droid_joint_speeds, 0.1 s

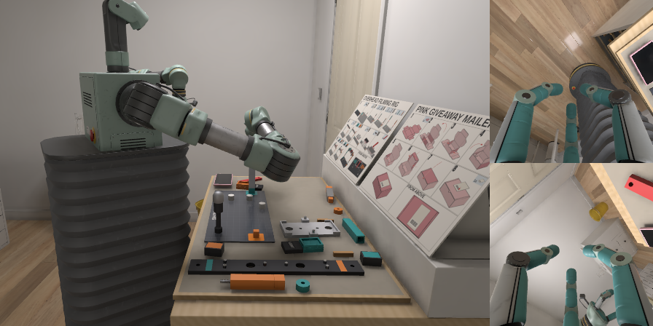R joints 62 31 -65 114 -148 51 83, 561 51 214, 52 77 -37, -85 43 -32, 43, tips 0 -30 147, 25 15 147, -25 15 147. L joints 116 74 -105 128 -117 114 -28, 354 359 202, 0 0 -100, 72 -69 0, 32, tips 0 24 147, 21 -12 146, -21 -12 147. Torso joints 426. Base. Camera -219 -1090 455, 52 82 -25, 85 -53 1

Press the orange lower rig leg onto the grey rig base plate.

[0.53, 0.29, -0.60, -0.12, 0.48, -0.20, -0.96, 0.68, 0.000, 0.000, 0.000, 0.000, 0.000, 0.000, 0.000, 0.000, 0.000, 0.00, 0.01, 0.00, 0.00, 0.00, 0.00, 0.00, 0.77, 0.000, 0.000, 0.000, 0.000, 0.000, 0.000, 0.000, 0.000, 0.000, 0.001, 0.000, 0.000, 0.00]
